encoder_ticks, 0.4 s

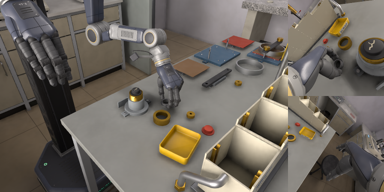R joints 46 67 -72 118 43 -97 55, 468 -156 284, 0 0 -100, 100 0 0, 96, tips 15 -12 123, 21 106 124, 4 106 125, -13 107 122, -28 104 102. L joints -7 10 15 85 13 -61 -26, 513 202 17, 0 0 -100, -97 25 0, 41, tips 14 -18 124, 24 -74 125, 6 -75 126, -10 -43 56, -22 -42 51. Torso joints 679. Base. Camera 911 -304 506, -58 56 -59, 70 71 -1
2573,2809,1233,3389,2538,945,2672,96,15,-12,123,21,106,124,4,106,125,-13,107,122,-28,104,102,1967,2157,2223,3020,2194,1359,1753,41,14,-18,124,24,-74,125,6,-75,126,-10,-43,56,-22,-42,51,679,0,0,2048

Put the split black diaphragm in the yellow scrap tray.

2573,2809,1233,3389,2538,945,2672,96,15,-12,123,21,106,124,4,106,125,-13,107,122,-28,104,102,1968,2161,2223,3047,2189,1329,1760,42,15,-18,124,24,-75,125,7,-75,126,-10,-41,62,-21,-39,57,679,0,0,2048
